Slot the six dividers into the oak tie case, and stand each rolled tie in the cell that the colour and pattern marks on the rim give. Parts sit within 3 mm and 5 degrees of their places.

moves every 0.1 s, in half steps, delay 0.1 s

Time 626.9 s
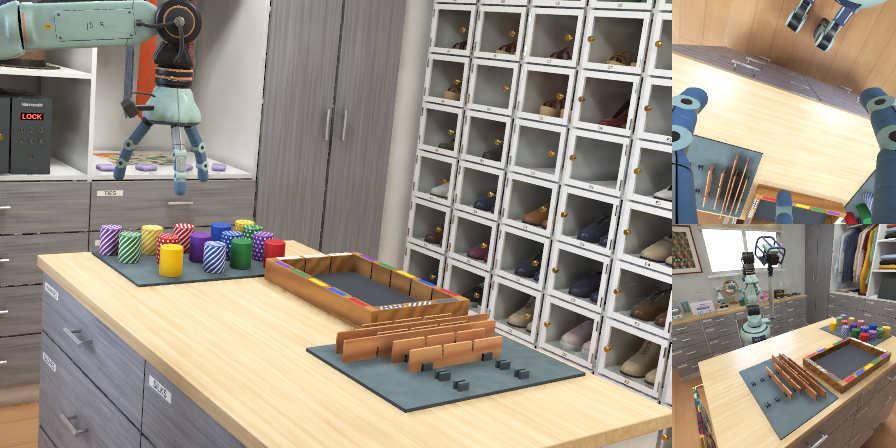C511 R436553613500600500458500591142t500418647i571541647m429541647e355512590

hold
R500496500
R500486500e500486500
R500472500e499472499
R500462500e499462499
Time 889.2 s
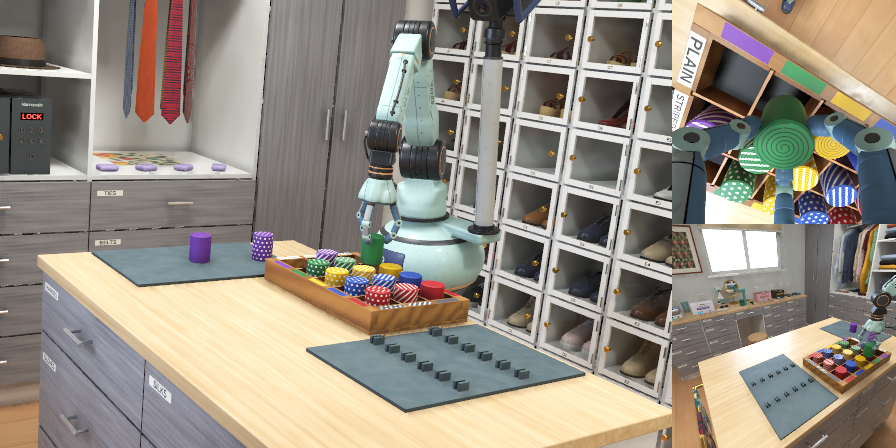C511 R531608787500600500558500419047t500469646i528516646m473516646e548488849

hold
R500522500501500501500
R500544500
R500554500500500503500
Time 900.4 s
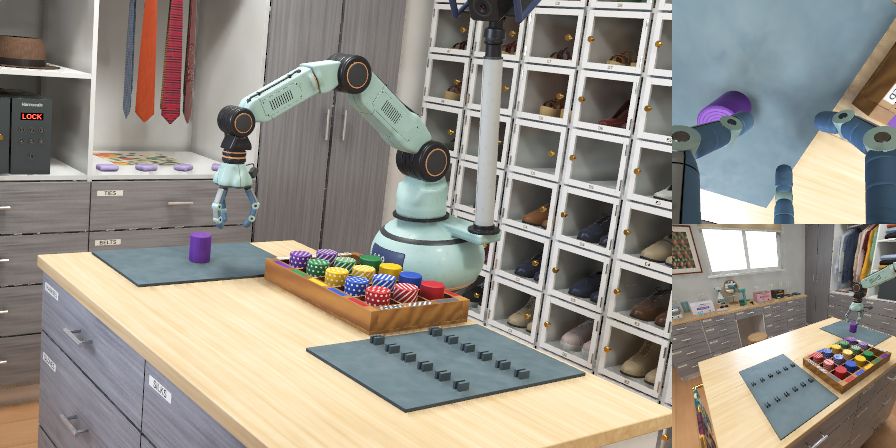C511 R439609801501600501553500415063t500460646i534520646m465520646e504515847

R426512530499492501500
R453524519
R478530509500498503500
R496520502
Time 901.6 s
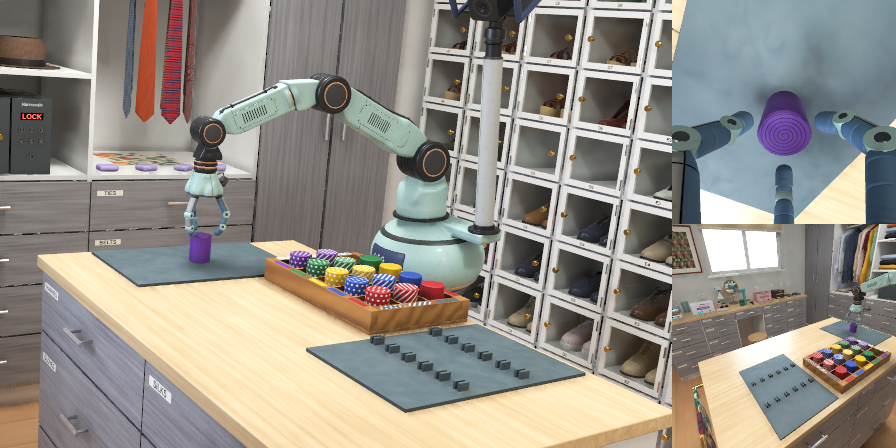C511 R422619808500600500558500419063t500460646i534520646m465520646e494528848

R501520499
R500506500
hold
Rt500504500i496497500m504498500
hold
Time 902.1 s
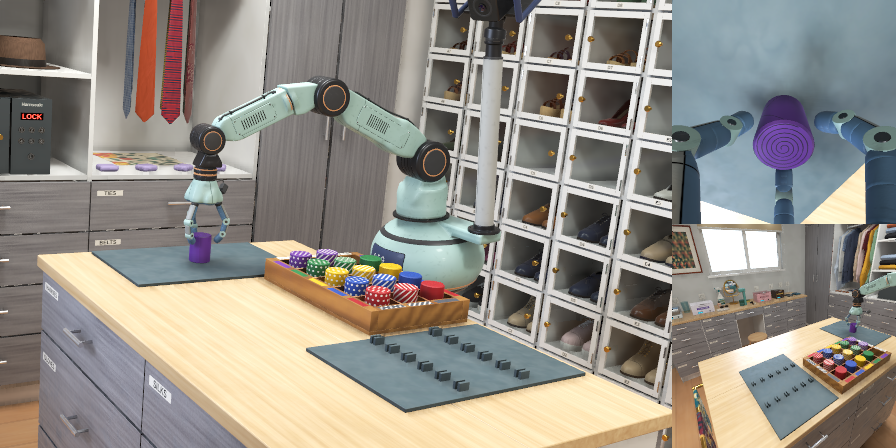C511 R422623808500600500558500419063t500460646i534520646m465520646e493529848

Rt500504500
Rt500504500i496498500m504498500
Rt500504500i496498500
Rt500504500m503498500
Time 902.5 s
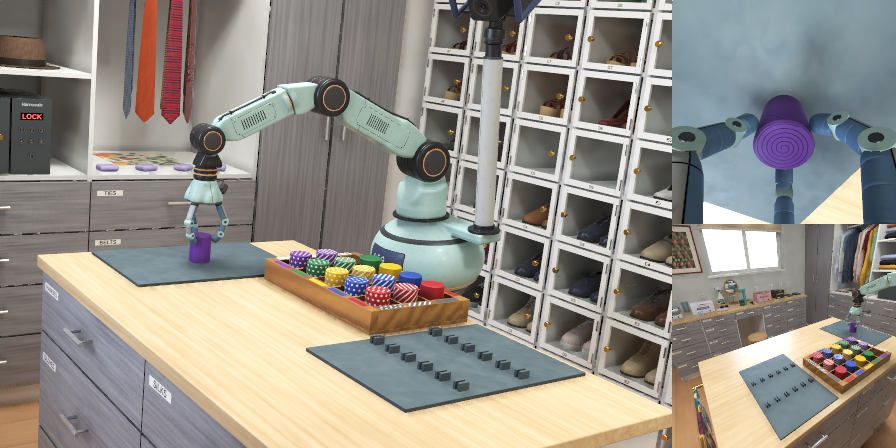C511 R422623808500600500558500419053t500466646i529517646m470518646e493529848

Rt500499500i499500500m500500501
Rt500508498i489493497m511493497
Rt500517494i478487490m522487490
Rt500524491i471483485m530483485
Rm528484485
Rt500523491
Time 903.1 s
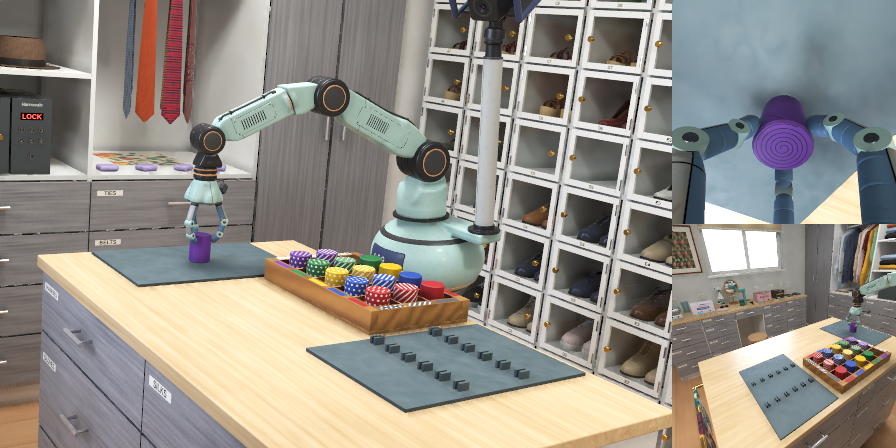C511 R422623808500600500558500419047t500468646i527515646m472516646e493529848

Rm528484486
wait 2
R500472500
R500442500
R500416500
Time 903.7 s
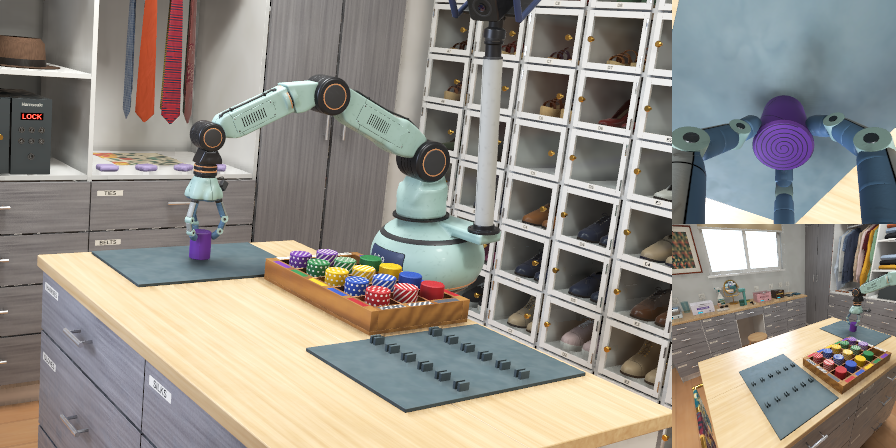C511 R422619807500600500558500419047t500468646i527515646m472516646e494528848

R506408500
R535426500
R569456496
R592480495
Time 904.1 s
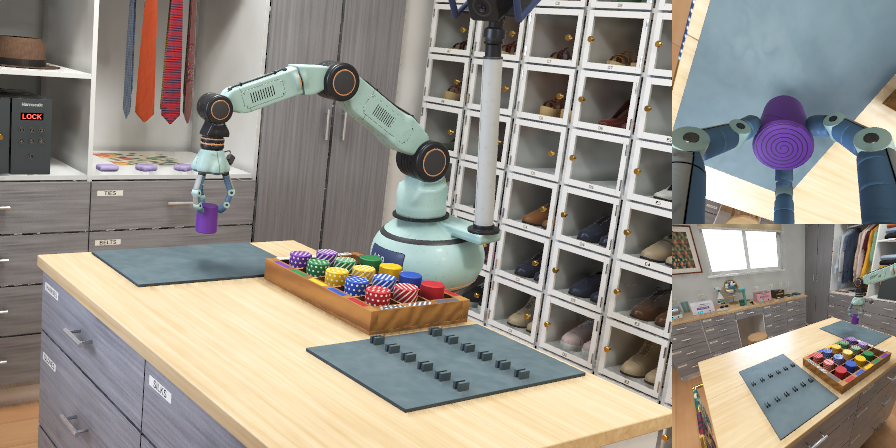C511 R428602807500600500558500419047t500468646i527515646m472516646e499519850

R602494496
R605498496
R607498496
R606500494
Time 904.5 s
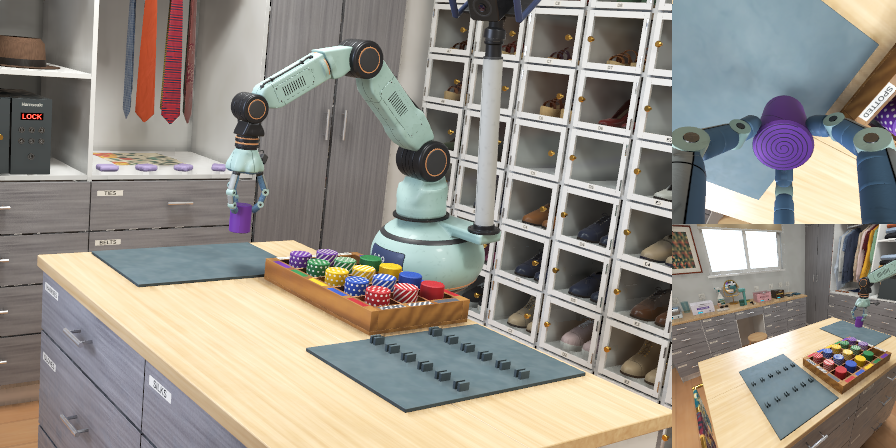C511 R450601806499600500558500419047t500468646i527515646m472516646e512503852

R605500496
R606498497
R605498496
R605500496
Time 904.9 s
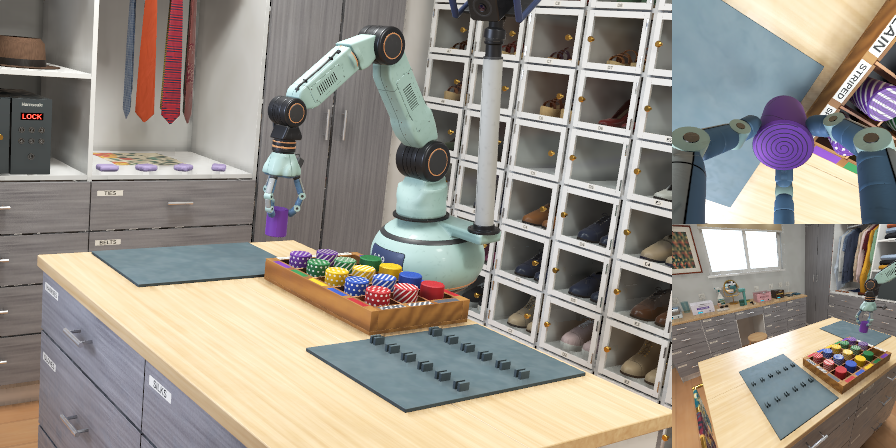C511 R473600805499600500558500419047t500468646i527515646m472516646e526493855

R606500494
R605498496
R605498496
R605500496
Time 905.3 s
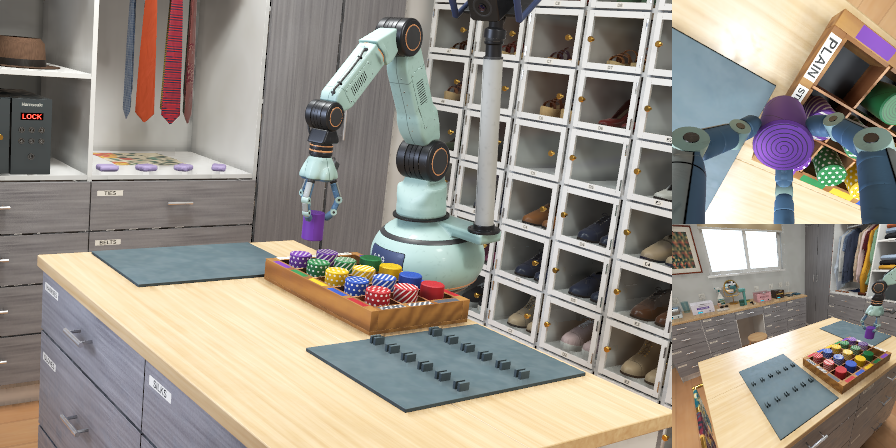C511 R497601804499600500558500419047t500468646i527515646m472516646e537486859

R603502494
R586510495
R564522496
R534534499i472486486m527483486
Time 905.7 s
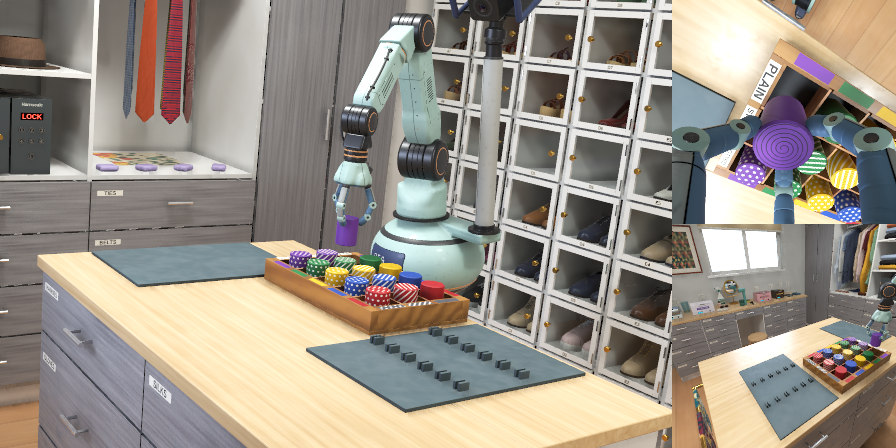C511 R517602803499600500558500419047t500468646i527515646m472516646e546483862

R511536500
R501524499
hold
R500500500
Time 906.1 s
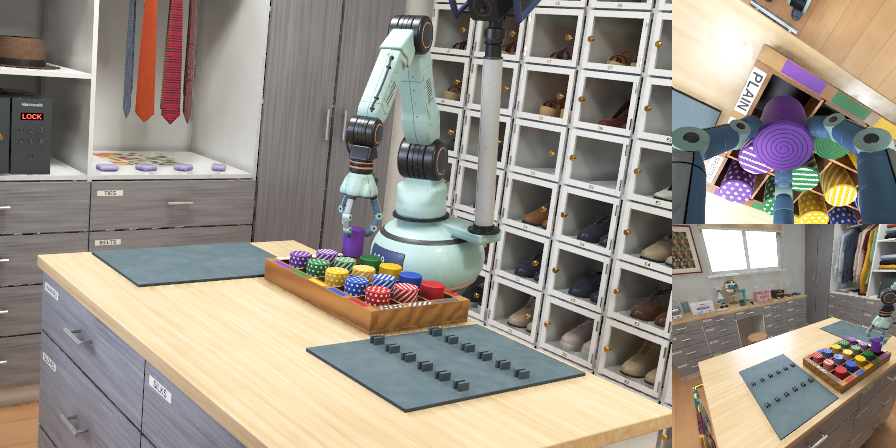C511 R520608803500600500558500419047t500469646i526516646m472516646e545484859

hold
R500502500
R500522500501500501500
R503544500503500503500
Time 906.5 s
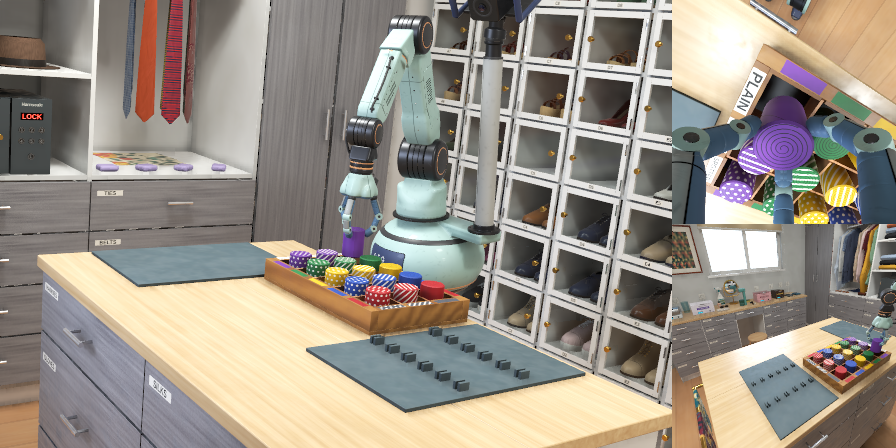C511 R520609803500600500558500419047t500469646i526516646m472516646e545484859

R503556500
R500554500
R499540501i473484486m528484486
R500524500t500517494i479488491m522488491
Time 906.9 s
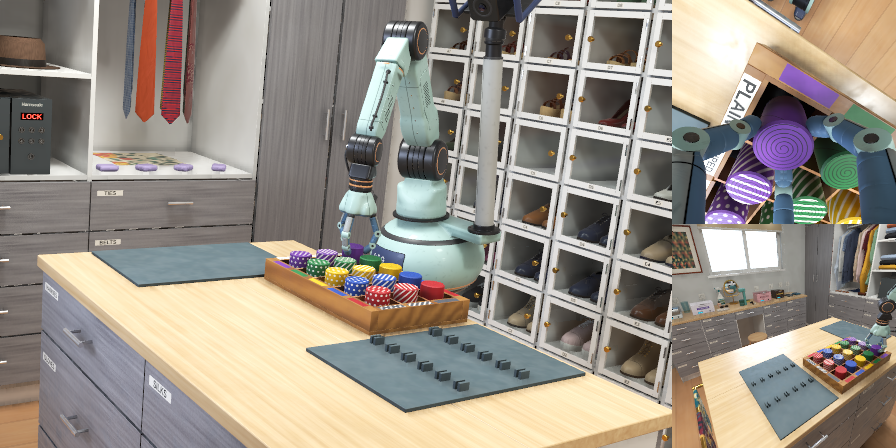C511 R520621803499600501558502419047t500469646i526516646m472516646e542488851

Rt500506498i493496498m508496498
R500502500t500499500i501501500m499500500
Rt500497500i502502500m497501500
Rt500495500i504503500m496502500
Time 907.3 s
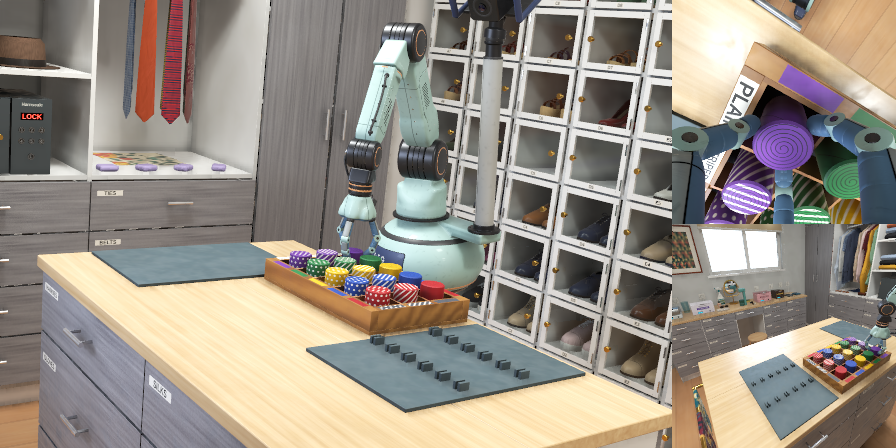C511 R520622803499600501558501419050t500467646i528516646m470517646e541490849

Rt500494500i505503500m496503500
Rt500496500m497502500
hold
hold
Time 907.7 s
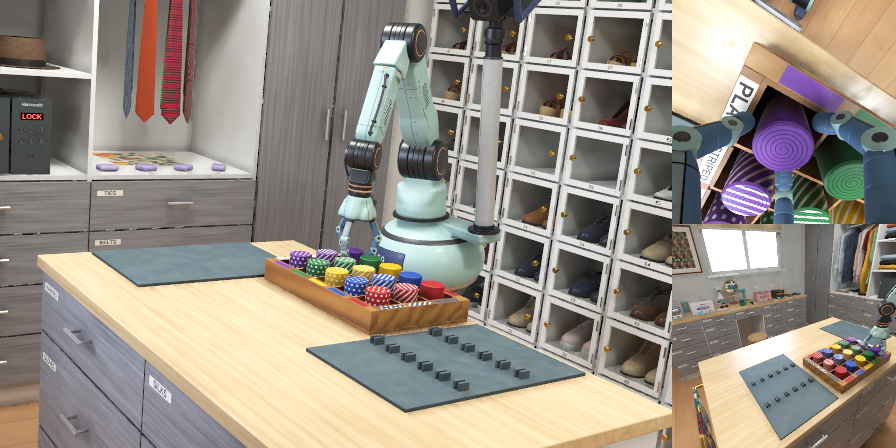C511 R520623803499600501558502419061t500461646i533519646m466519646e541490849

hold
R500476500
R499448501t500493500i506503500m494503500
R495424506t500481500i517509500m484509500
R486414512t500472500i526515500m475515500
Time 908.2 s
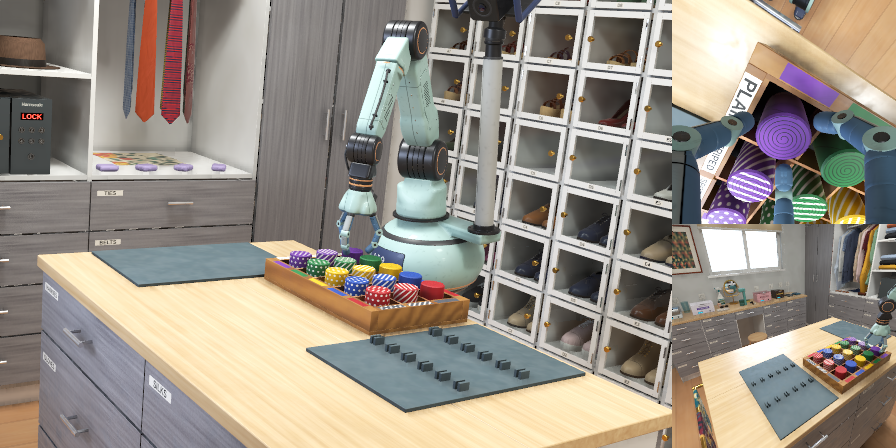C511 R520617803499600501558501419064t500460646i534520646m465520646e543487853

R466426531t500465500i532518500m469518500
R447448549t500477501i524514500m476514500
R434460559
R429468562t500494499
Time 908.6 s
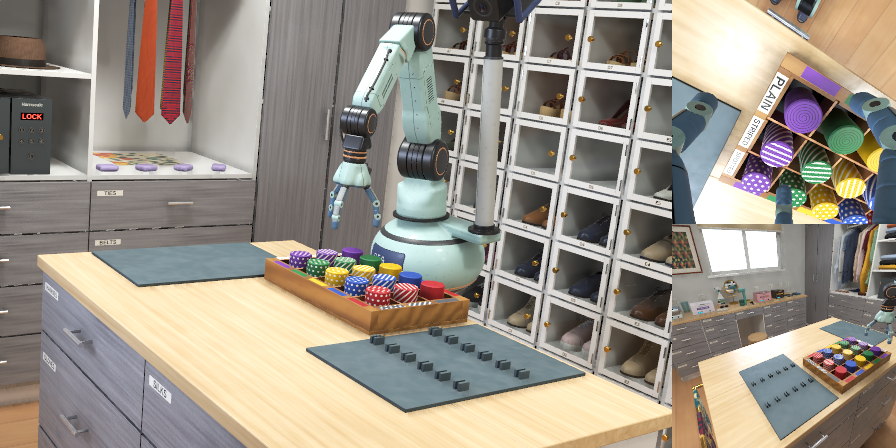C511 R513601810499600501558501419139t500423647i567539647m433538647e546482866

R429472565
R429472565t500498499
R429472562
R433474561
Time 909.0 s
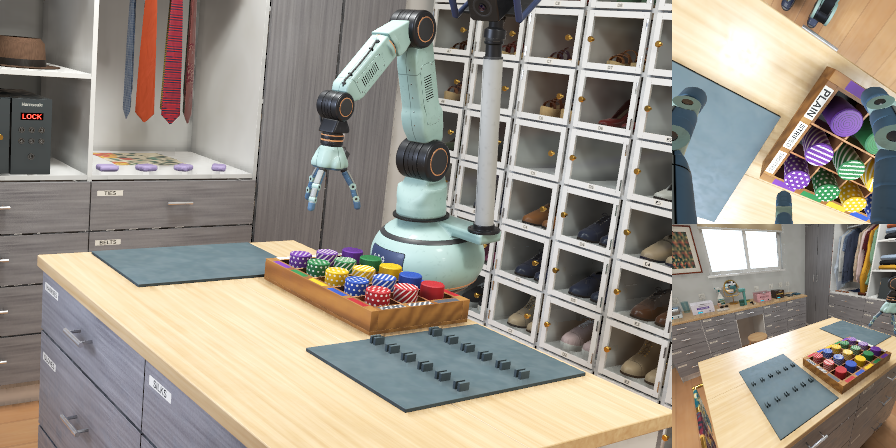C511 R498594824499600500558501419142t500417646i572541647m429541647e547480873

R448480547
R464486530
R481492515
hold
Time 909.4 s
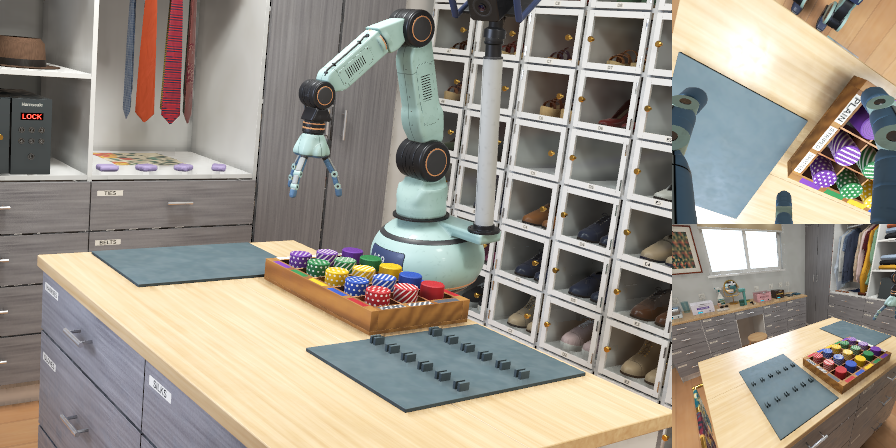C511 R486590834499600501558501419142t500418646i572541647m429541647e546479876

hold
hold
hold
hold
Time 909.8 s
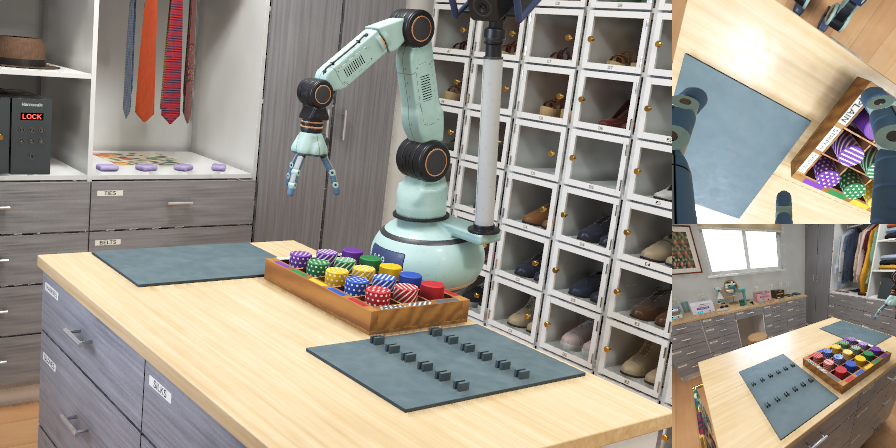C511 R485589835499600501558502419142t500418646i572541647m429541647e546479876

hold
hold
hold
hold
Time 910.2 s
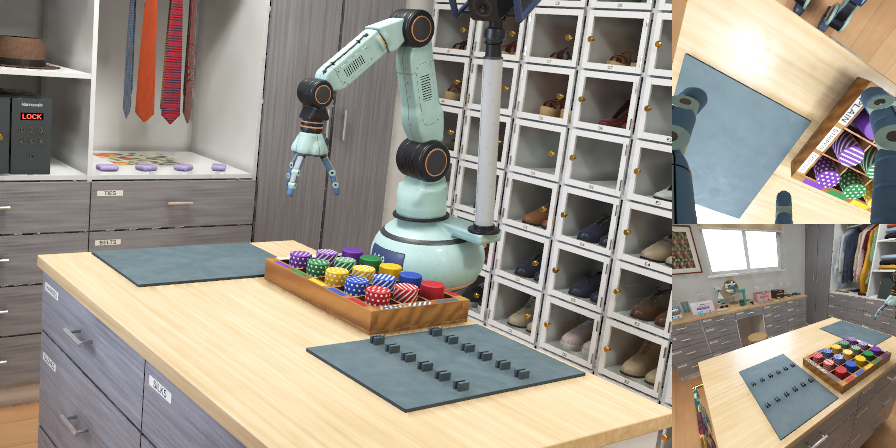C511 R485589835499600501558502419142t500418646i572541647m429541647e546479876

hold
hold
hold
hold
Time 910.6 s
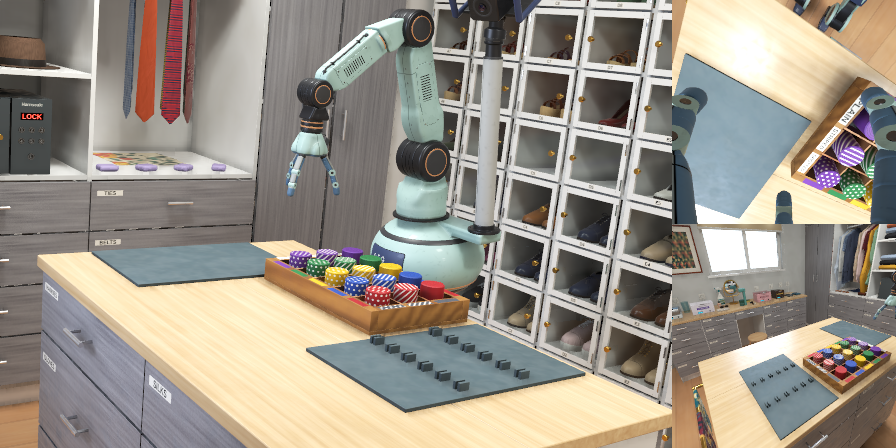C511 R485589835499600501558502419142t500418646i572541647m429541647e546479876

done
